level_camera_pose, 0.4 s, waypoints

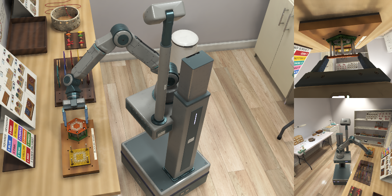R -306 1371 1153, 17 50 -85, 98 -1 19, 95. Base. Camera 1458, 3 71 70, 100 -4 0
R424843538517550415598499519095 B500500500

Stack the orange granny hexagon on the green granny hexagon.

R424852538517550415598499519085
